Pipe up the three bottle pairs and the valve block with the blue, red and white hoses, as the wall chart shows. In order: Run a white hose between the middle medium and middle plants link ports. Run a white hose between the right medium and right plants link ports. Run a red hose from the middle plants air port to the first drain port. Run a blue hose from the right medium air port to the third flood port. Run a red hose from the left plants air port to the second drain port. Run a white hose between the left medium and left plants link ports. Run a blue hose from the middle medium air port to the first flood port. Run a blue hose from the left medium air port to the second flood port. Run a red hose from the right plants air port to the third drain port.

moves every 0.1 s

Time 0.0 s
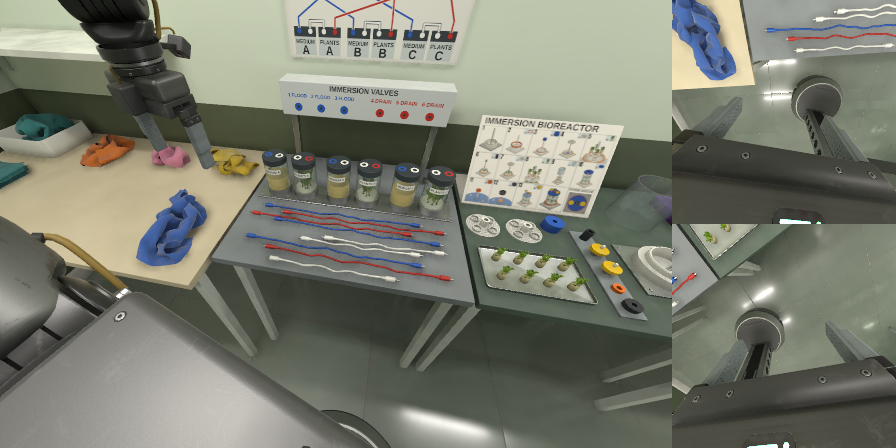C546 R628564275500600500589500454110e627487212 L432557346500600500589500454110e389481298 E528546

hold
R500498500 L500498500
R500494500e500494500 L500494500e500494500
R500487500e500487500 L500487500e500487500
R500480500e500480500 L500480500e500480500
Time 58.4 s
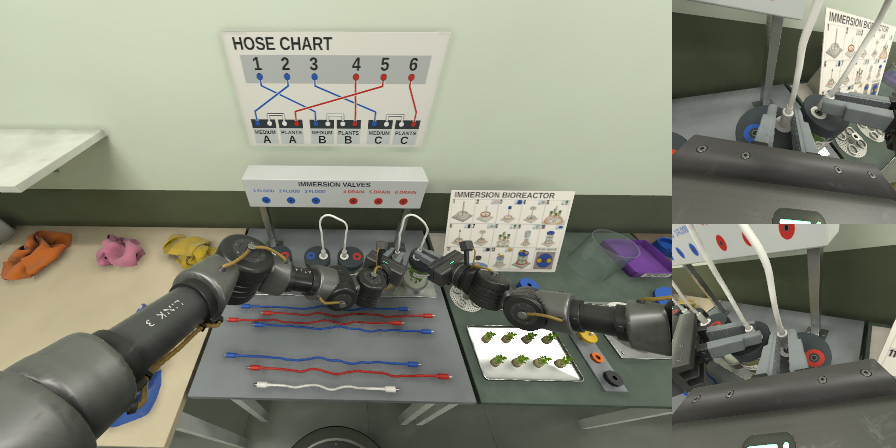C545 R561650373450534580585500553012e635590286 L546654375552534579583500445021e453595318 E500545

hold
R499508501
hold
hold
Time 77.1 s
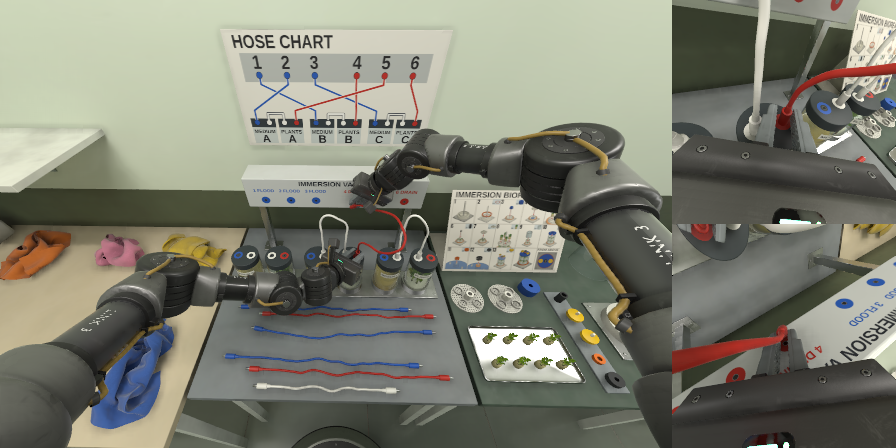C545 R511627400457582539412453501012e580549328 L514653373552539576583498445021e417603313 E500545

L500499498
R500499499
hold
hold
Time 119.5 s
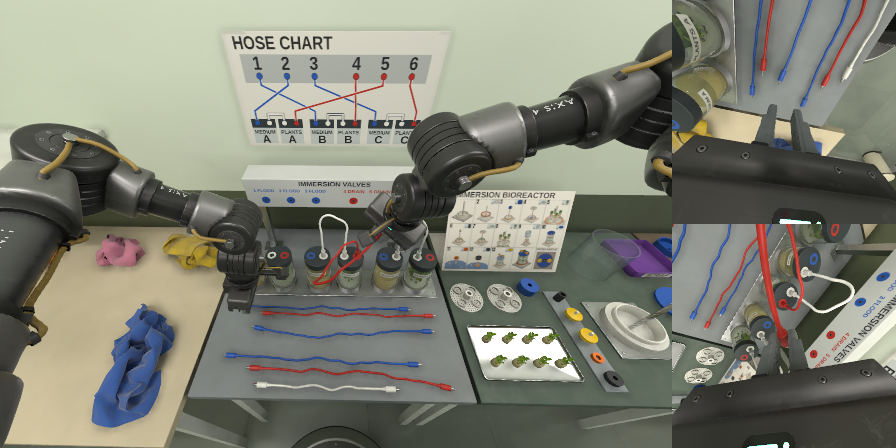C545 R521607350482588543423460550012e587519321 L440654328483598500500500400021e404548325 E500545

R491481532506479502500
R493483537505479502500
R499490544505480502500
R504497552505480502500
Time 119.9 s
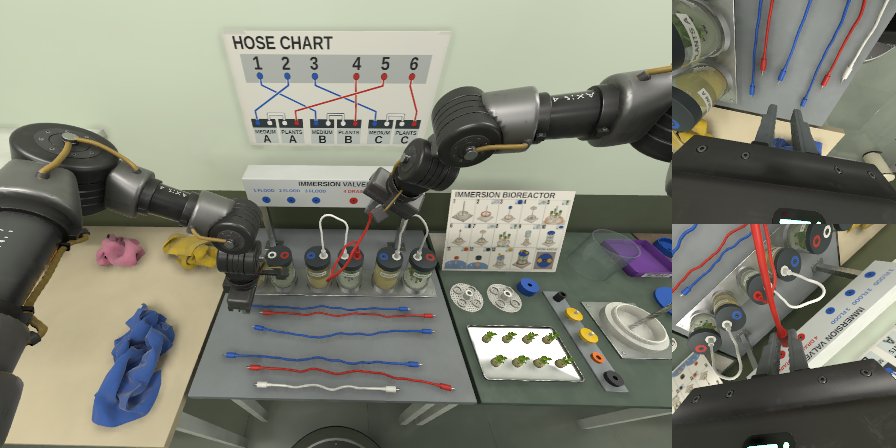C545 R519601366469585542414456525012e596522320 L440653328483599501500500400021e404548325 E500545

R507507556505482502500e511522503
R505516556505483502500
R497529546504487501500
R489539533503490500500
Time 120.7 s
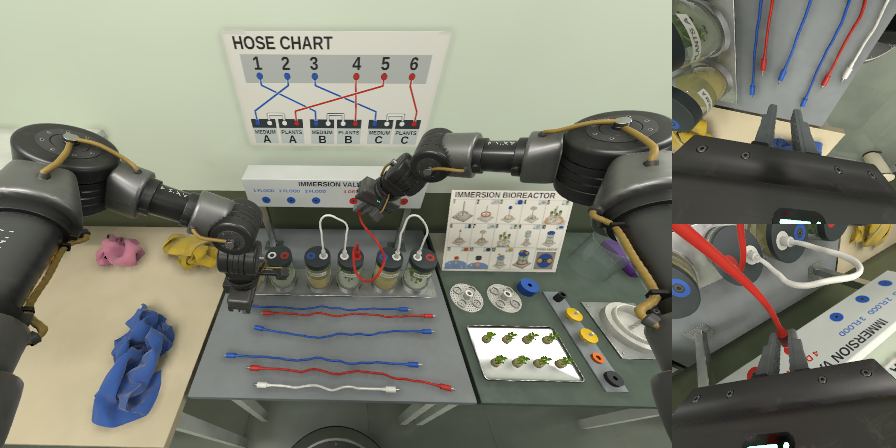C545 R512624389457582539412453502012e590544326 L440654328483598500500500400021e404548325 E500545

R490518510
R494510510
R498503507
hold
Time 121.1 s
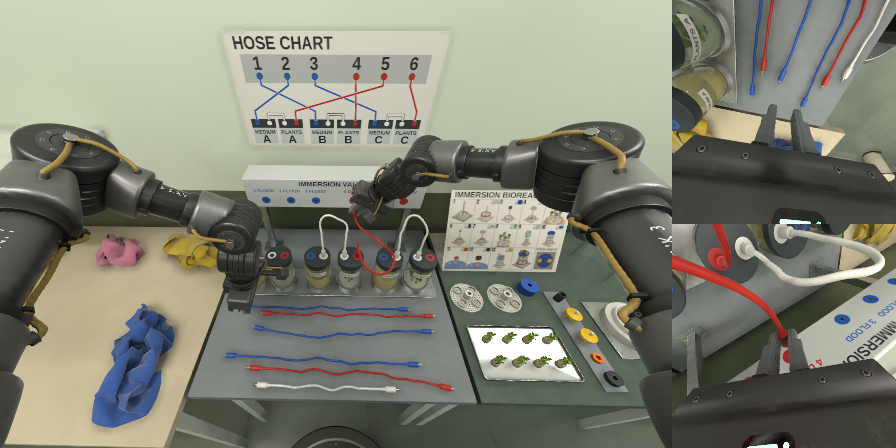C545 R511628393458582539412453502012e585548328 L440654328483598500500500400021e404548325 E500545

R500500500
hold
hold
hold
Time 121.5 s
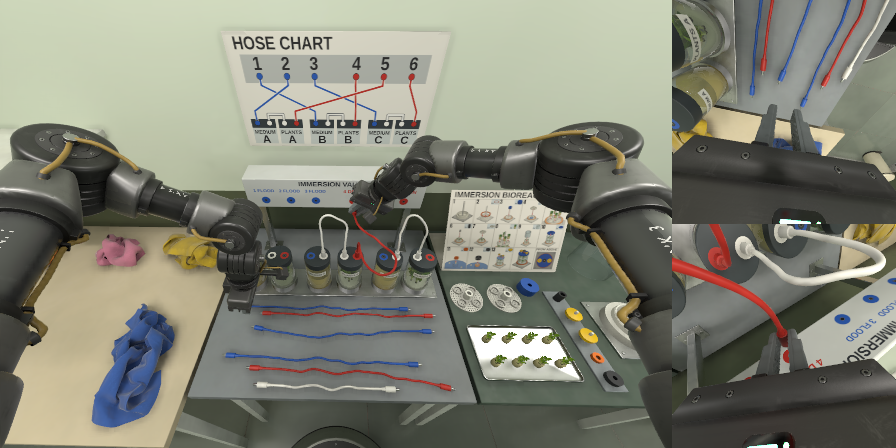C545 R510628393458582539412453502012e584548328 L440654328483598500500500400021e404548325 E500545

hold
hold
R500499505
R500499511
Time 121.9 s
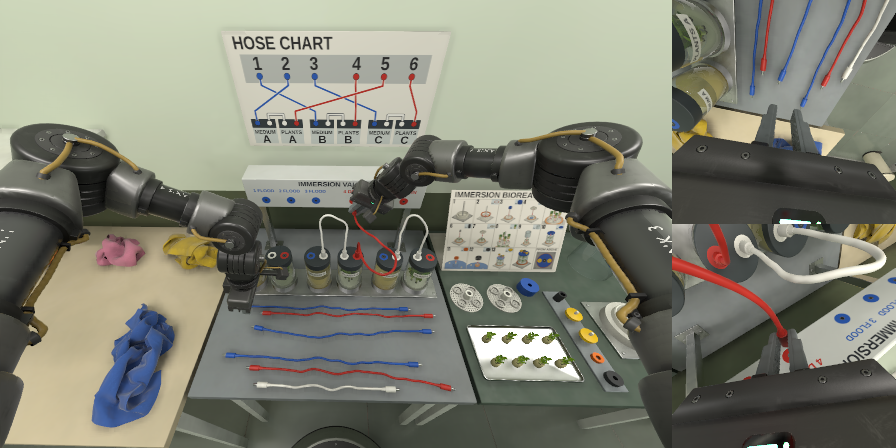C545 R510627394457582539412453502012e584548328 L440654328483598500500500400021e404548325 E500545

R500499514
R500500512
R500500509
R500500507
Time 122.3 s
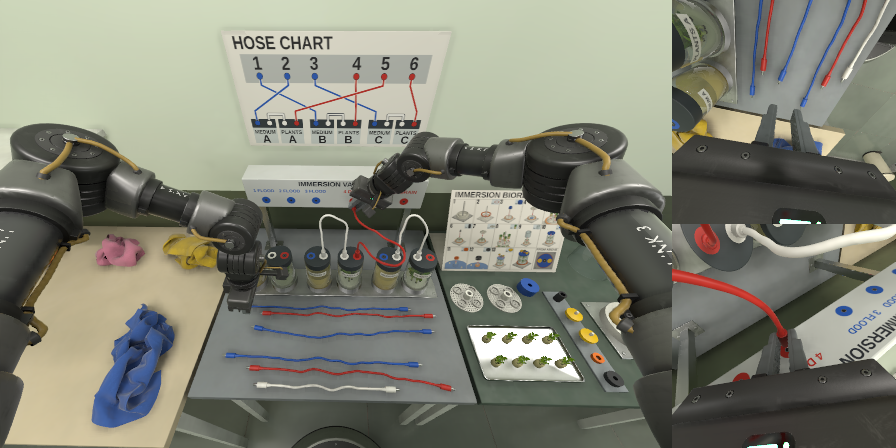C545 R510628398457582539412453502012e581549329 L440654328483598500500500400021e404548325 E500545

R500499507501500500500
R500500508
R500500508
R500500509501501500500
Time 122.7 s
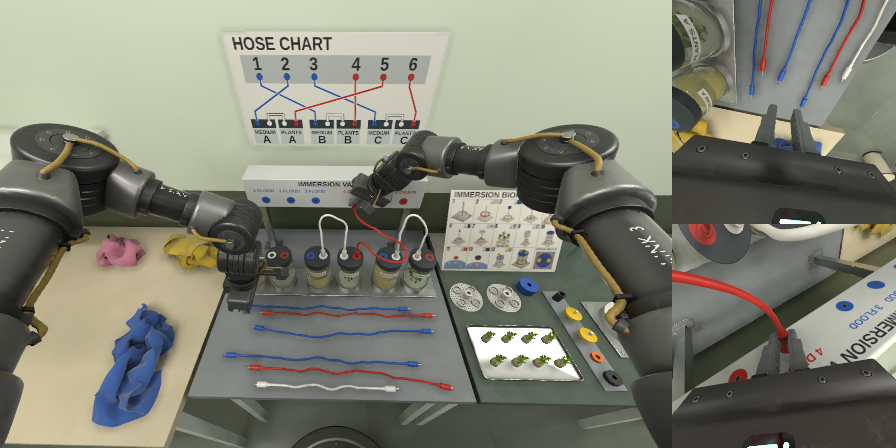C545 R510627401457582539412453501012e579550330 L440654328483598501500501400021e404548326 E500545

R499501507
hold
hold
R499501510502501500500
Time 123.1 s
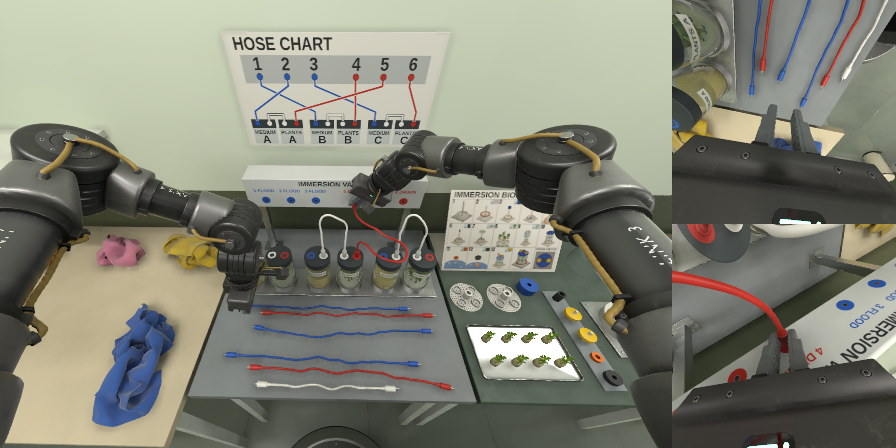C545 R510627401458582539411454502012e578550330 L440654328483598501500501400021e404548326 E500545

R499501516503501500500
R500501522504502500500
R500501526505503501500
R500501527
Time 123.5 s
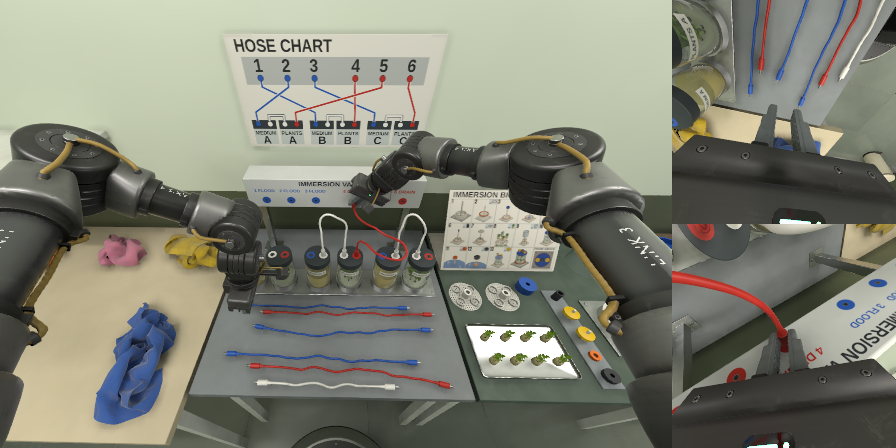C544 R510628404458582540411454501012e576551333 L440653329483598501500501400021e404548328 E500545

hold
hold
hold
R499501519503502501500e498497500
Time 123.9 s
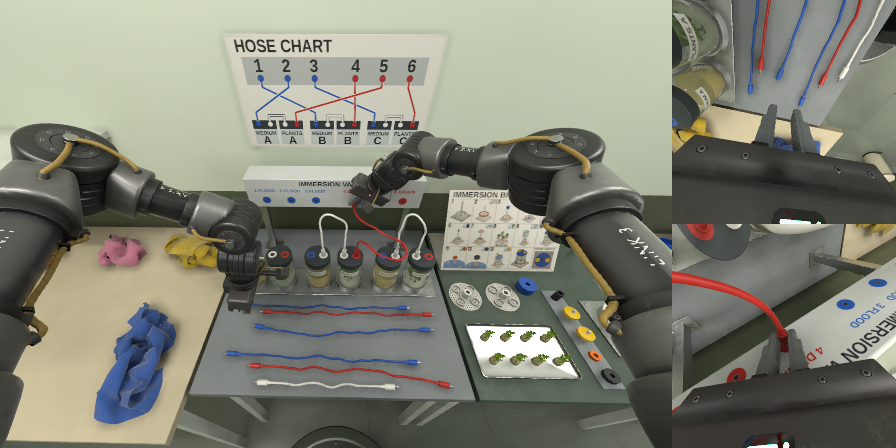C544 R510628404458582540411454501012e576551333 L440653329483598501500501400021e404548328 E500545

R499500512501501501500
R499500506499500501500
R499500500 L500502505499501500500
R499500500499499501500
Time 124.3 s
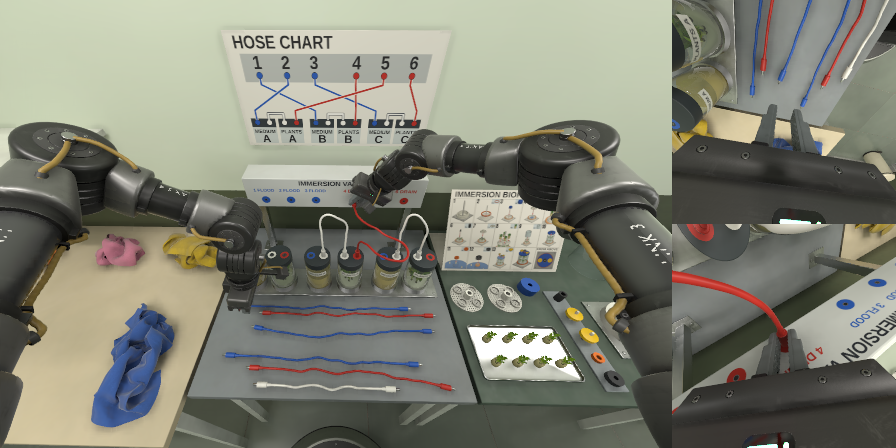C545 R511627401458582539412453501012e579548329 L440653328483598500499500400021e404548325 E500545

hold
R499500500499499500500
hold
hold
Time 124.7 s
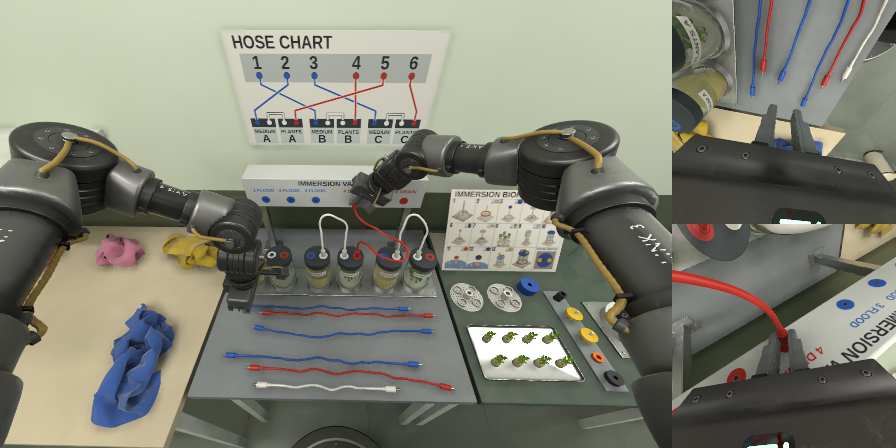C545 R510627401457582539412453501012e579548329 L440653328483598500499500400021e404548325 E500545

R500500500499500500500
R500501500500501500510
R500501500500501500505
hold
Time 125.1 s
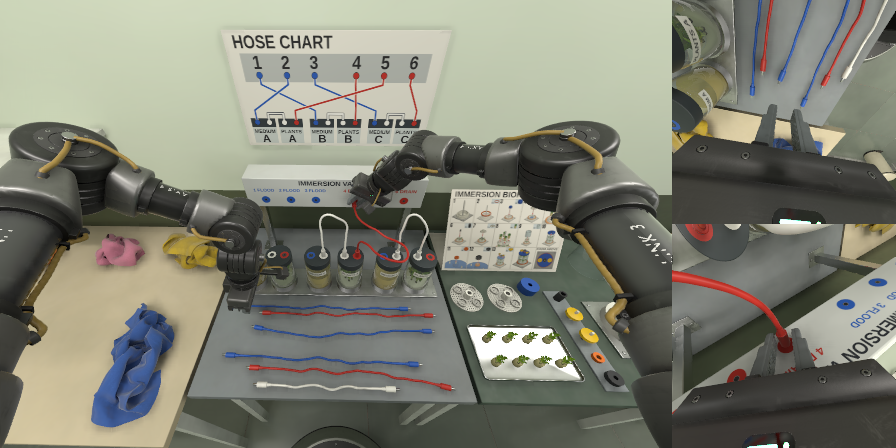C545 R510627401458581540412453502022e579548329 L440653328483598500499500400021e404548325 E500545

hold
R500500499
R500500497
R500500496500499500500
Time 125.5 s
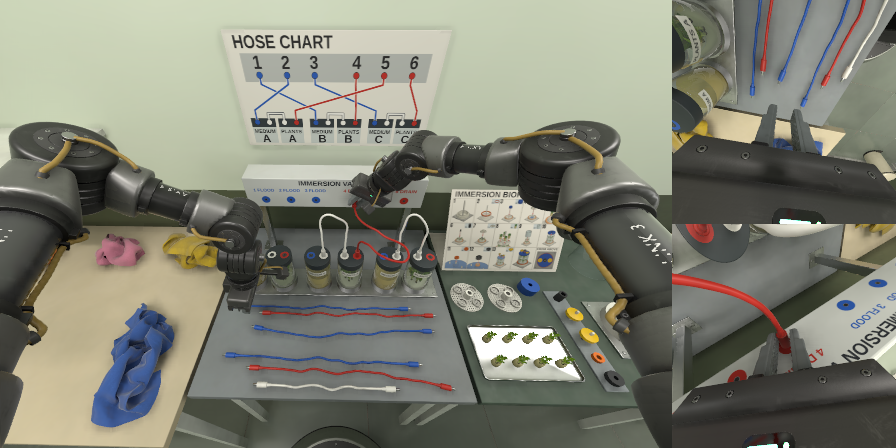C545 R510627401458582539412453502017e579548329 L440653328483598500499500400021e404548325 E500545

hold
R499500498
hold
R500500500499500500483
R500500500
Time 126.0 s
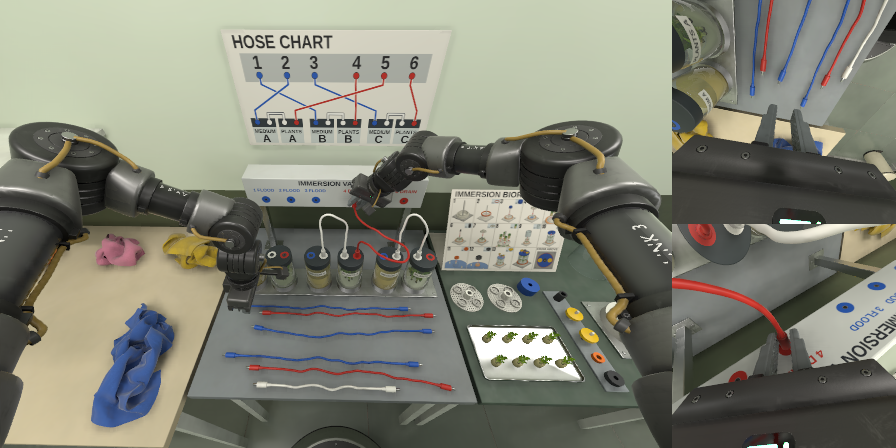C545 R510627400457582539412453501017e579548329 L440653328483598500499500400021e404548325 E500545

R500500500500500500500
hold
hold
hold
R500499507501501500500
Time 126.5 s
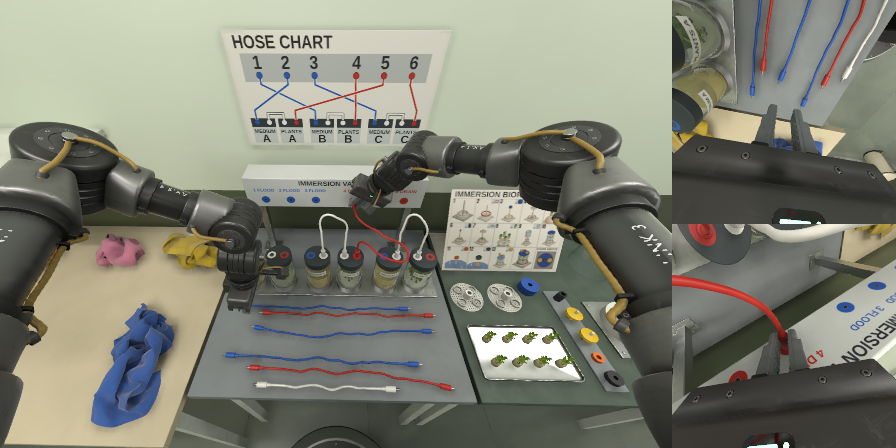C545 R510627400457582539412453501012e579548329 L440653328483598500499500400021e404548325 E500545

R500499514503502500500
R501500521505501500500
R501500526507501500500
R501500523507503500500 L499502503
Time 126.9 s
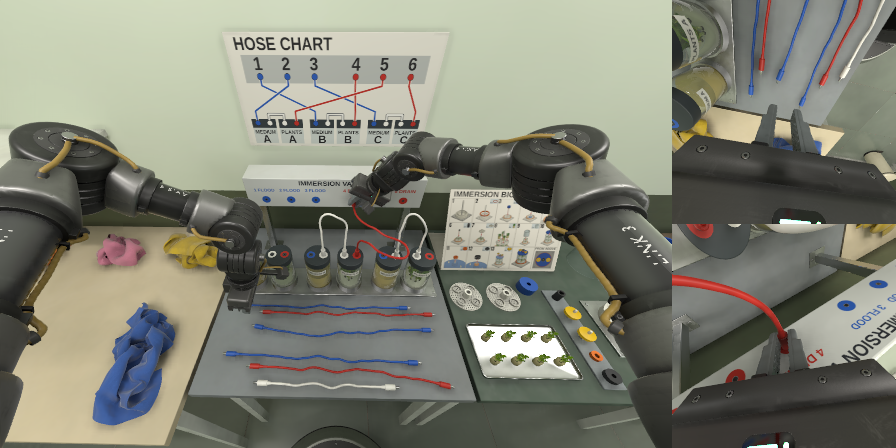C544 R510628404458581541411454499012e577550332 L440653329483598501499501400021e404548327 E500545

R500499523506505501500
R500499522503506501500
R500498522501504501500
R500498522500502501500
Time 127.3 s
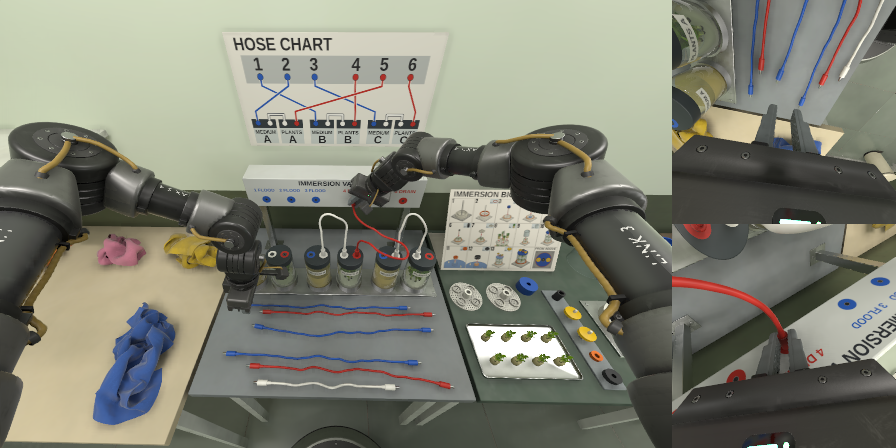C544 R510628404459582541411454502012e576550332 L440653329483598501499501400021e404548327 E500545

R501498522500500501500
R501498523503500501500
R501499523506502501500
hold
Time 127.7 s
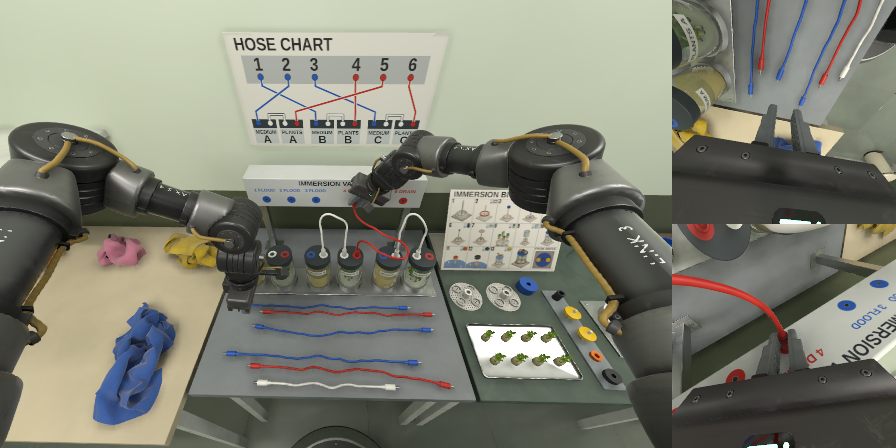C544 R510628404458582539411454501012e576550332 L440653329483598501499501400021e404548327 E500545

hold
hold
R500499515503502501500
R500499508501501501500
R500499501499500501500
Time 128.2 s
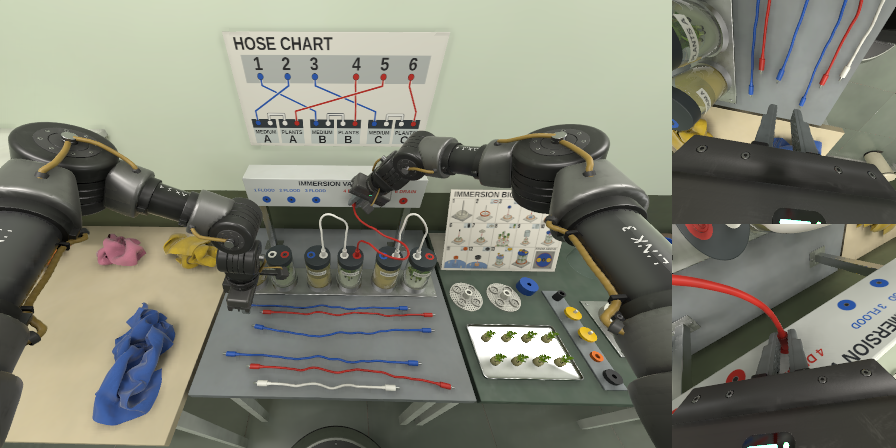C545 R510627403458582540411454501012e577550331 L440653329483598501499500400021e404548326 E500545

R500499496498499501500
R500499495
hold
hold
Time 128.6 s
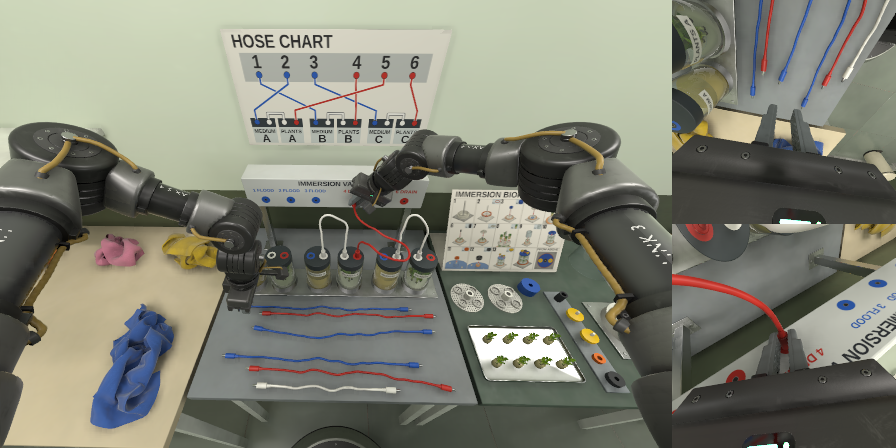C545 R510627400457582539412453501012e579549328 L440653328483598500499500400021e404548324 E500545

R500499495499500500510
R500499495499500500509
hold
hold
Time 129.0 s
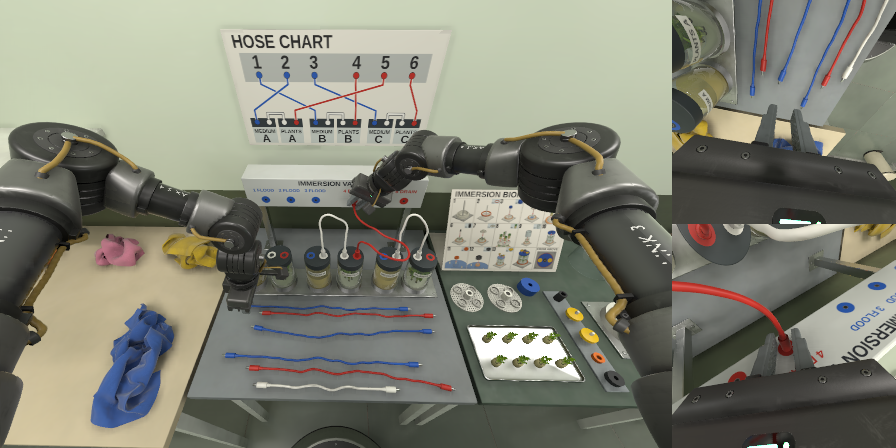C545 R510627400457582538412453501021e579549329 L440653328483598500499500400021e404548325 E500545

R502498499 L500500500
R505490496 L496503504
R510480491 L492505506
R514471486 L489506507501500500500
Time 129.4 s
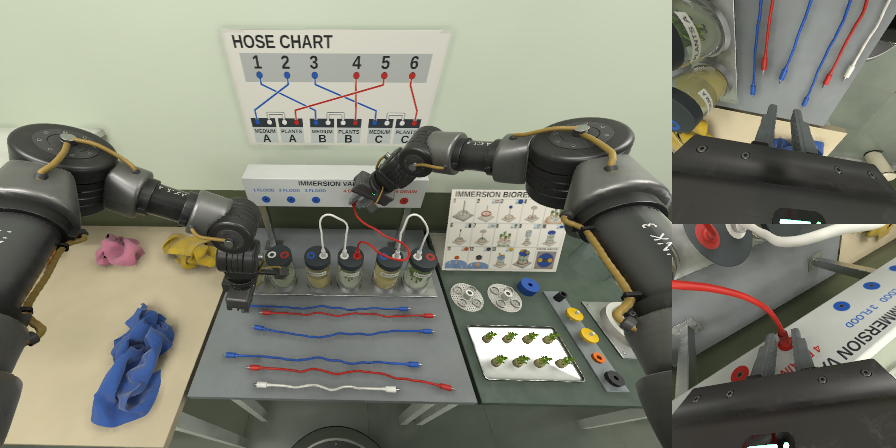C545 R512624398457582538412453502021e582546328 L439654329483598500499500400021e403548324 E500545

R515467481e525474491 L489507507
R514464479e525471489 L490508508
R514463478e524470488 L490509509501500500500e491509496
R514464474499502500500 L490509510e489514496
